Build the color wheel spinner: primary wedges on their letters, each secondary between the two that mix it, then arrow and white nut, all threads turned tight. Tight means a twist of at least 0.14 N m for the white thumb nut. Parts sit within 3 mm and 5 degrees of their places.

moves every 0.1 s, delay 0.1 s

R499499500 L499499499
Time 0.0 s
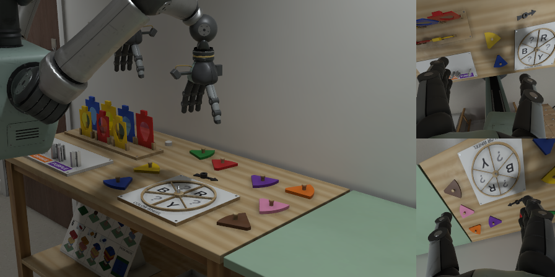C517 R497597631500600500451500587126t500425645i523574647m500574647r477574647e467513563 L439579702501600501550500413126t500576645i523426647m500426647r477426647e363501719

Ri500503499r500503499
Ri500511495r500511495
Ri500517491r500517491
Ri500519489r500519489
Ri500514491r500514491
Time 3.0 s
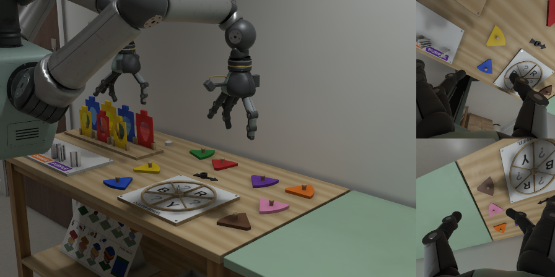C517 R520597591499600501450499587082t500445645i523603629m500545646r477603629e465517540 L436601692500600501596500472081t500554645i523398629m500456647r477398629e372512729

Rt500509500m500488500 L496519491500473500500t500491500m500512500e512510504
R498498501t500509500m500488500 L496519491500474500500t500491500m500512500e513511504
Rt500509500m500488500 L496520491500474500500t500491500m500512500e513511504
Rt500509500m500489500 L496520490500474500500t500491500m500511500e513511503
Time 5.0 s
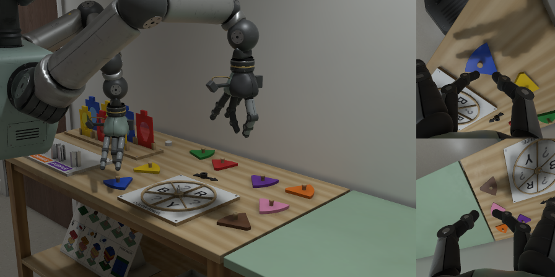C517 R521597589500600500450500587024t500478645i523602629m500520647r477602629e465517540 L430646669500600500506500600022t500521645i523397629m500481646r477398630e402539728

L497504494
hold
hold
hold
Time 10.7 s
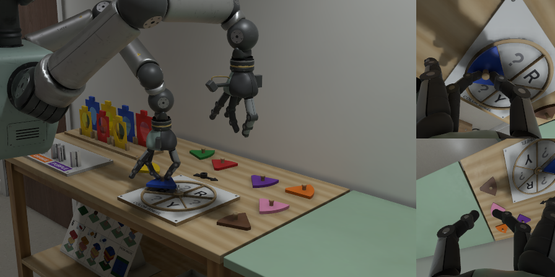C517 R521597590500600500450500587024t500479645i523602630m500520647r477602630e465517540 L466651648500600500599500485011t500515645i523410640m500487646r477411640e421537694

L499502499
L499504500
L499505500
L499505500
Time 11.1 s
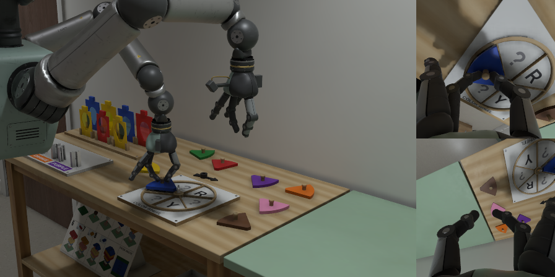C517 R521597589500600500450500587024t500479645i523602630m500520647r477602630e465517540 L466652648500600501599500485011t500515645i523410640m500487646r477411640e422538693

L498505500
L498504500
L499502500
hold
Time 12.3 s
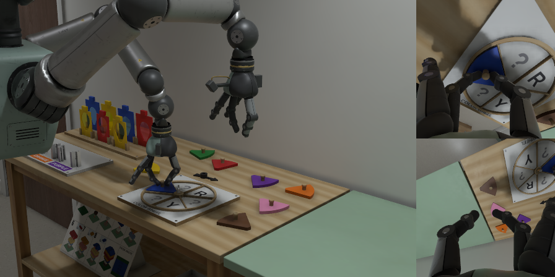C517 R521597589500600500450500587024t500479645i523602630m500520647r477602630e465517540 L466655647500600501599501486012t500516645i523410639m500486647r477411640e423539693

L499499501t500501500m500498500
Lt500501500
Lt500504500m500496500
L499499500i500495497r500496497
L499496500i500491493m500497500r500492494
L499483500t500502500m500498500r500489492
L499468500i500492494r500491493
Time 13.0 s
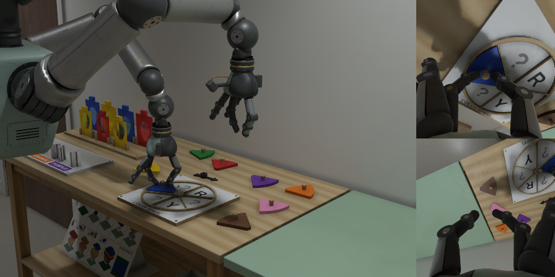C517 R521597589500600500450500587024t500479645i523602630m500520647r477602630e465517540 L466655647500600501599501486020t500520645i523408638m500482647r477408638e423539693

L498462500i500493494r500494495
L498463500r500497497
L498478501r500496496
Lr500496496
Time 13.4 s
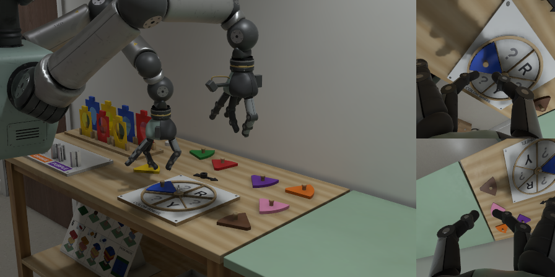C517 R520597589500600500450500587024t500479645i523602630m500520647r477602630e465517540 L466640647500600501599500486022t500521645i523399631m500481647r477401633e418531694

Li500499499
hold
L499499500 B501499500
B505494500
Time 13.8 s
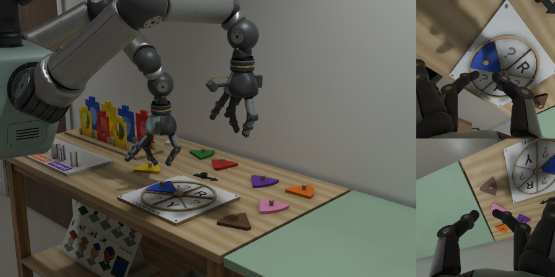C517 R521597590500600500450500587024t500479645i523602630m500520647r477602630e465517540 L466638648499600501599501486022t500521645i523398629m500481647r477401632e418530694

B514484500
B525473500
B533464500
B538458500
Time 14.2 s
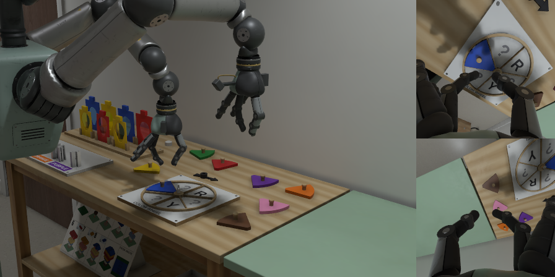C517 R527596587501600500450500587024t500479645i523602630m500520647r477602630e473517538 L473638645500600501599500486022t500521645i523398629m500481647r477401633e426530691

B540456501
B538459501
B532465500
B525472500
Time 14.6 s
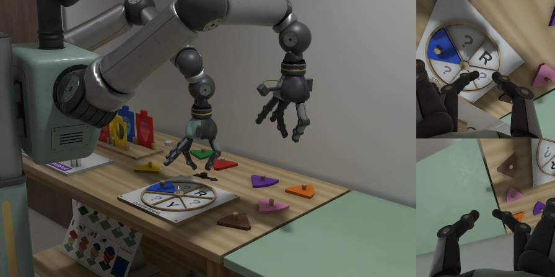C517 R553598579499600500450499587024t500479645i523602630m500520647r477602630e497517530 L498639637499600501599501486022t500521645i523398629m500481647r477401633e449530684

B516482500
hold
hold
hold
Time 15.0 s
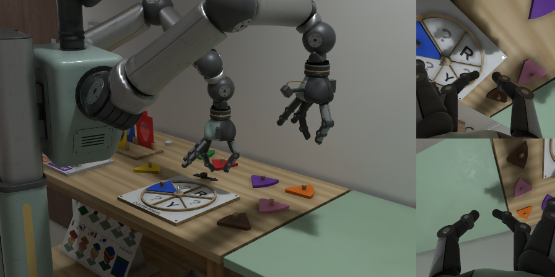C517 R564598576499600500450499587024t500479645i523602630m500520647r477602630e507517526 L509639634499600501599501486022t500521645i523398629m500481647r477401633e460529681

hold
hold
hold
hold
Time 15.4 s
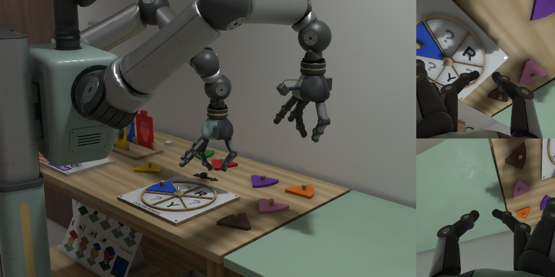C517 R562597576500600500450500587024t500479645i523602630m500520647r477602630e507517527 L507638634500600501599500486022t500521645i523398629m500481647r477401633e459530680

hold
hold
hold
L500501519
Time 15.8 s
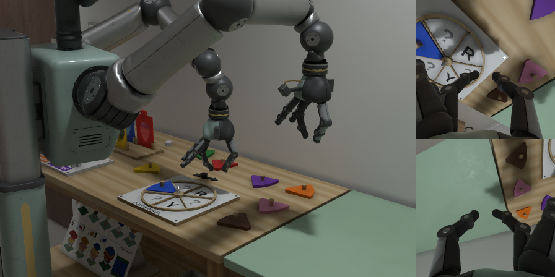C517 R562597576500600500450500587024t500479645i523602630m500520647r477602630e507517527 L508638634500600501599501486022t500521645i523398629m500481647r477401633e460530680

L502503540
L502504554
L502504559
L502504561
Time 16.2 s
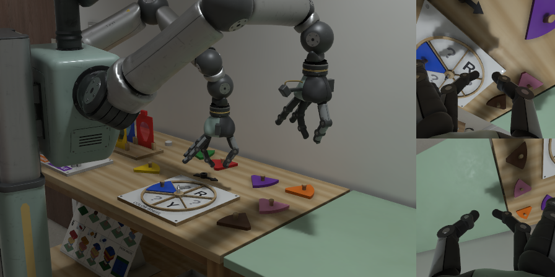C517 R563597576500600500450500587024t500479645i523602630m500520647r477602630e507517527 L509640648499600501599501486022t500521645i523398629m500481647r477401633e456530689

L502504561
L503504560500500499500e487514532
L503504560e488521534
L503504561e488523531
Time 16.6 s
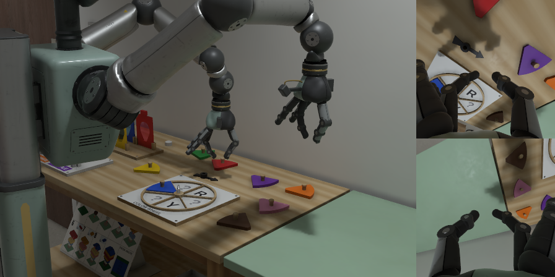C517 R563597576500600500450500587024t500479645i523602630m500520647r477602630e507517526 L511642675500600500599500486022t500521645i523398629m500481647r477401633e450532703

L503505561500500500500e489524527
L502506555e492521520
L502507549e495518514
L501509539e498518510
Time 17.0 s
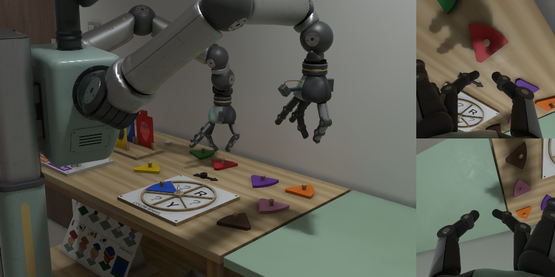C517 R563597576500600500450500587024t500479645i523602630m500520647r477602630e507517526 L513644701500600499599500486022t500521645i523398629m500481647r477401633e445542715

L500509528e500517507
L500505515e501509502
hold
L499499499
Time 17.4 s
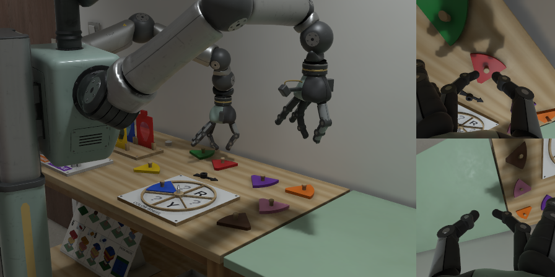C517 R563597576500600500450500587024t500479645i523602630m500520647r477602630e507517526 L514648714500600499599500486022t500521645i523398629m500481647r477401633e444548719

hold
hold
hold
L499510495
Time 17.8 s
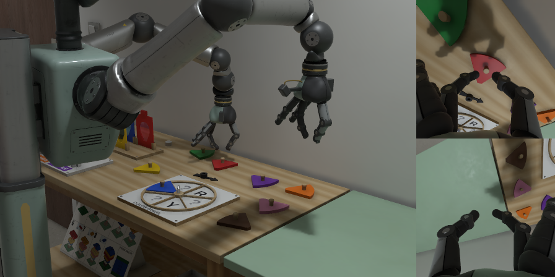C517 R563597576500600500450500587024t500479645i523602630m500520647r477602630e507517526 L514648713500600500599500486022t500521645i523398629m500481647r477401633e444547718

L499521490
L498524492
L498519497
L498511500500500499500
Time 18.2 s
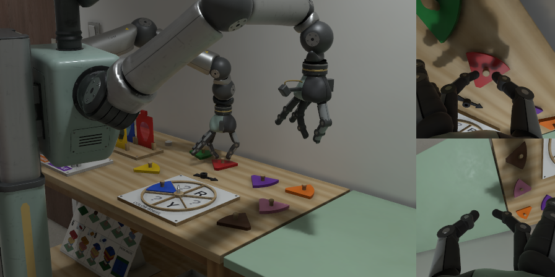C517 R563597576500600500450500587024t500479645i523602630m500520647r477602630e507517526 L514656711500600500599500486022t500521645i523398629m500481647r477401633e446552718

hold
hold
hold
hold
Lt500498500m500502500
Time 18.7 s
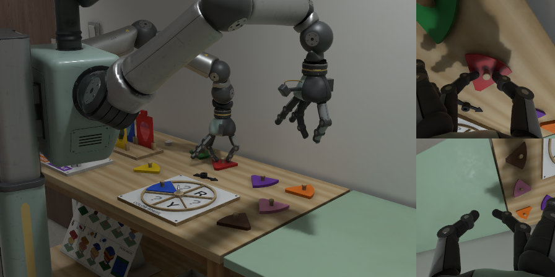C517 R563597576500600500450500587024t500479645i523602630m500520647r477602630e507517526 L514658711500600500599500486022t500521645i523398629m500481647r477401633e446553719

L499499500500501500500t500495500m500505500
Lm500505500
Lt500495500m500505500
Lt500495500m500505500
Lt500495500m500505500
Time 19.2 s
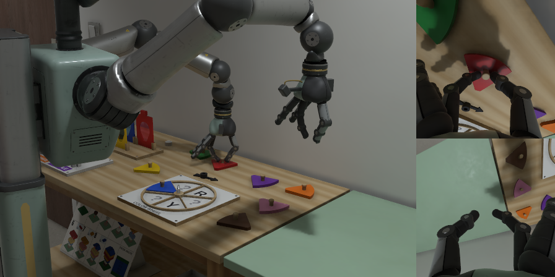C517 R563597576500600500450500587024t500479645i523602630m500520647r477602630e507517526 L514658711500600500599500485013t500516645i523398629m500485647r477401633e446553719

Lt500498499m500503498r500496497
Lt500496498i500505504m500507497r500499499
L499497499i500506505r500502501
L498484496t500495498i500506505m500508497r500505504
L497471491500502500500i500506505r500506505
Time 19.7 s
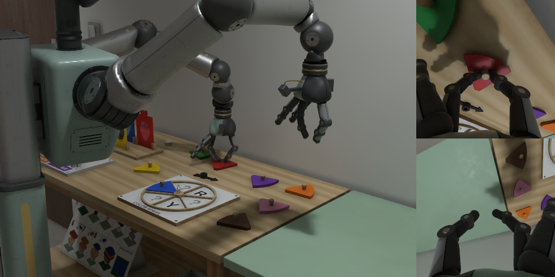C517 R563597576500600500450500587024t500479645i523602630m500520647r477602630e507517526 L514657710500600500599500485010t500515645i523401632m500486647r477401632e446553719

L493465477500507500500i500506505r500506505
L490468463500513500500i500507505r500506504
L487480452500518500500r500502501
L486493447499521500500
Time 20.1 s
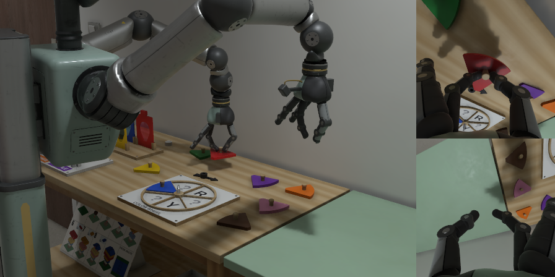C517 R562597576500600500450500587024t500479645i523602630m500520647r477602630e507517526 L512644701501600500597499475010t500515645i523407637m500487646r477407637e443544718

L486499446499522500500i500502501r500503501e510491486
L486499444499523500500i500502501r500504503
L485499444500523500500
L485499444500523500500
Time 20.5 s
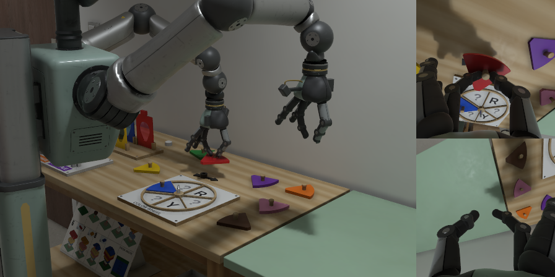C517 R563597576500600500450500587024t500479645i523602630m500520647r477602630e507517526 L506643678501600500584499445010t500515645i523412640m500487646r477411639e446539713

L485500445499522500500
L486501447499520501500i500501501r500499499
L487507452499516501500
L489512459500512500500
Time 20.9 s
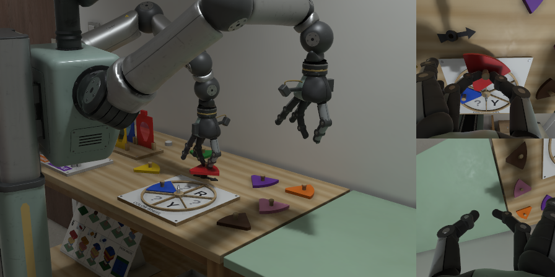C517 R563597576500600500450500587024t500479645i523602630m500520647r477602630e507517526 L500643654500600500561500421010t500515645i523412640m500487646r477412640e453538703

L492515472500507499500r500501500
L494514483
L496508493499500500500i500499499r500502501
L498503498
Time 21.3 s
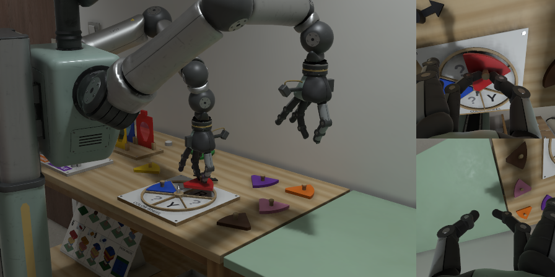C517 R563597576500600500450500587024t500479645i523602630m500520647r477602630e507517527 L496649640500600500551500414010t500515645i523413641m500487646r477412640e459541695

hold
Li500501500
hold
hold
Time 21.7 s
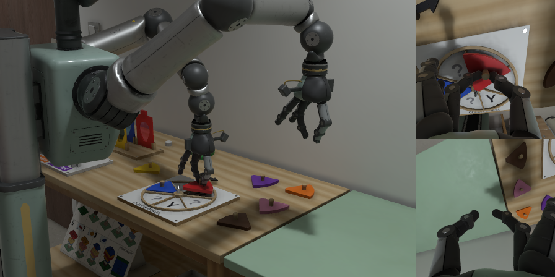C517 R563597576500600500450500587024t500479645i523602630m500520647r477602630e507517527 L496650639500600500551500414010t500515645i523414641m500487646r477413640e460542695

hold
L500502501498499499500
L501504502496499498500
L500506502
L499506501
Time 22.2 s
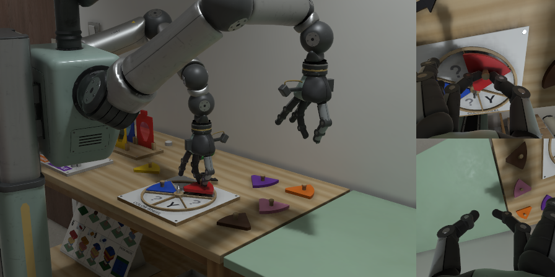C517 R563597576500600500450500587024t500479645i523602630m500520647r477602630e507517527 L497651640501600497552496415010t500515645i523414641m500487646r477413640e459543697

L499505499
L499505500
L499504501
L498502501
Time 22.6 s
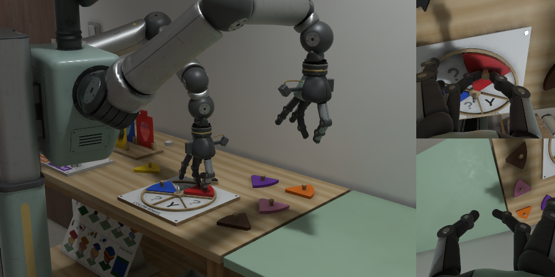C517 R563597576500600500450500587024t500479645i523602630m500520647r477602630e507517526 L497654640502600496552496415010t500515645i523414641m500487646r477413640e460545697

L498501500
hold
L499499500
hold
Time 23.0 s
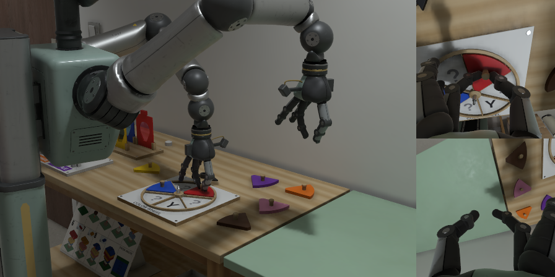C517 R563597576500600500450500587024t500479645i523602630m500520647r477602630e507517527 L497655640502600496552496415010t500515645i523414641m500487646r477413640e460546697

hold
L499499501500499500500t500497499m500504499
Lt500499500m500501500
Lt500501500m500499500
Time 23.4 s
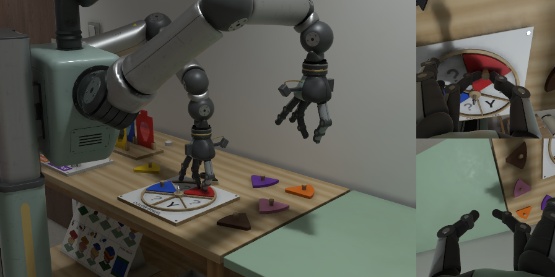C517 R563597576500600500450500587024t500479645i523602630m500520647r477602630e507517527 L497655640502600496553496415010t500515645i523414641m500487646r477413640e460546697

hold
Lt500502500m500499500
Lm500499500
Lt500505500i500499499m500495500r500499499
Li500491495m500496500r500492495
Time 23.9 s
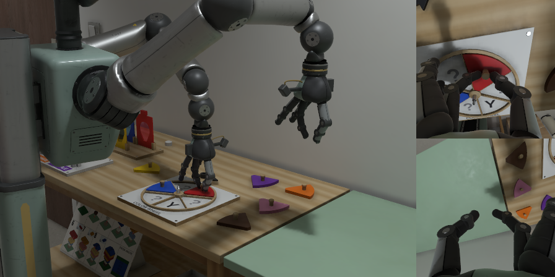C517 R563597576500600500450500587024t500479645i523602630m500520647r477602630e507517527 L497655640502600496553496415014t500517645i523414641m500485647r477413640e460546697

Li500488492r500489493
L495490504500499499500i500488491r500488492
L489475512i500492493r500492493e486480510
L480470524500497500500i500494495r500495496e476476522
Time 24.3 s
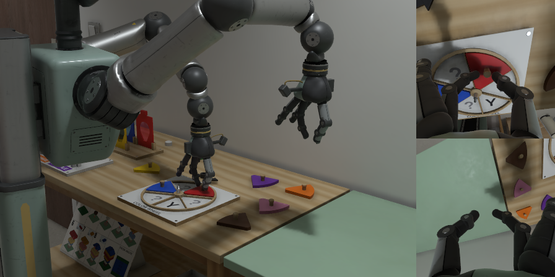C517 R563597576500600500450500587024t500479645i523602630m500520647r477602630e507517527 L496652641502600496554496416022t500521645i523403633m500481647r477401633e459545698

L469478537500493501500i500497498
L462489547501491501500i500498499r500496496
L461497549501490501500r500497497
L461499549501488501500
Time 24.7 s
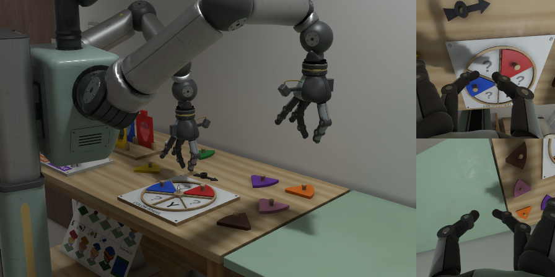C517 R562597576500600500450500587024t500479645i523602630m500520647r477602630e507517526 L483644658502600497562497422022t500521645i523398629m500481647r477399631e446537712

L461499547501488501500r500497497e453500535
L461499548501488501500e449501532
L461500549501488501500e445504530
L462501547501489501500
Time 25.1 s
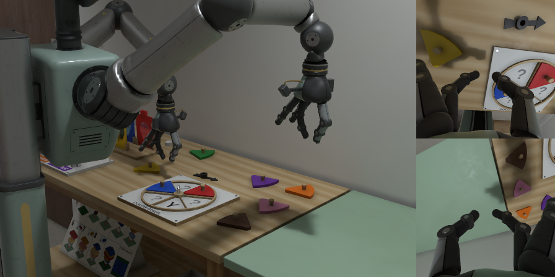C517 R563597576500600500450500587024t500479645i523602630m500520647r477602630e507517526 L467644680502600499575498434022t500521645i523398630m500481647r477400631e425538729

L465503543501491501500
L471505535501494501500
L478508527501497501500
L486508517
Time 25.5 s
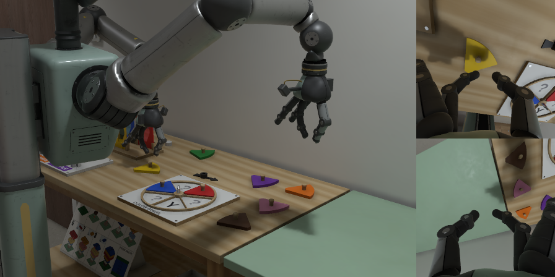C517 R562597576500600500450500587024t500479645i523602630m500520647r477602630e507517527 L453646698501600499583499444022t500521645i523398630m500481647r477400631e401543739

L494504507
hold
L500499499
L499499499500499500500
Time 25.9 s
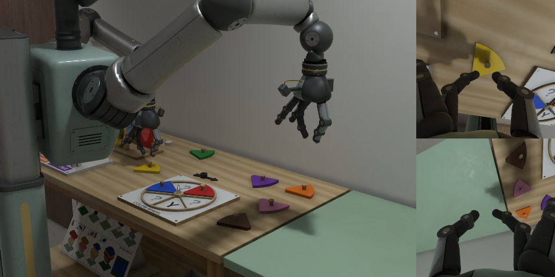C517 R563597576500600500450500587024t500479645i523602630m500520647r477602630e507517527 L451648701500600500583500444022t500521645i523398630m500481647r477400631e396545740

hold
hold
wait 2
L500500500
hold
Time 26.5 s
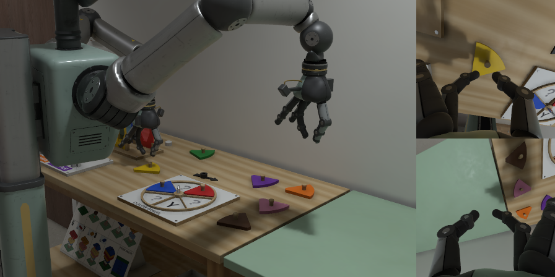C517 R562597576500600500450500587024t500479645i523602630m500520647r477602630e507517527 L451648701500600500583500445022t500521645i523398630m500481647r477400631e396545740

L500499499
hold
hold
hold
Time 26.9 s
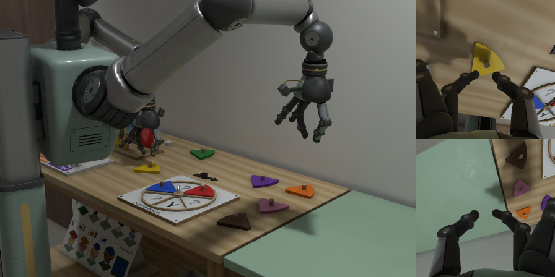C517 R562597576500600500450500587024t500479645i523602630m500520647r477602630e507517527 L451648701500600500583500445022t500521645i523398630m500481647r477400631e397545740

L501511502
L503522503e509518504
L502523502e508524505
L500518501
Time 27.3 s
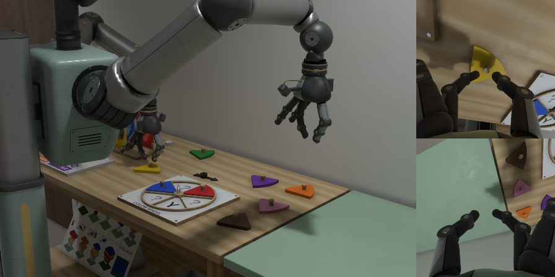C517 R562597576500600500450500587024t500479645i523602630m500520647r477602630e507517527 L452654702500600500583500444022t500521645i523398630m500481647r477400631e398549741

L499510500
L499503499
hold
hold
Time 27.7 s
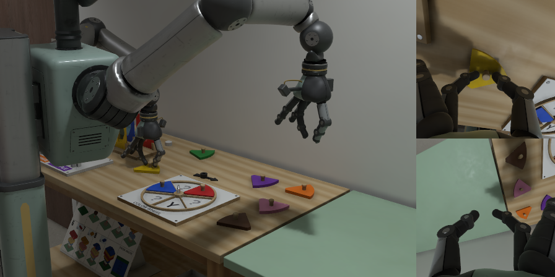C517 R562597576500600500450500587024t500479645i523602630m500520647r477602630e507517527 L452658702500600500583500444022t500521645i523398630m500481647r477400631e400553742

hold
L499499500500501500500t500496500m500504500r500497498
Lt500494500m500506500
hold
Lt500494500m500506500
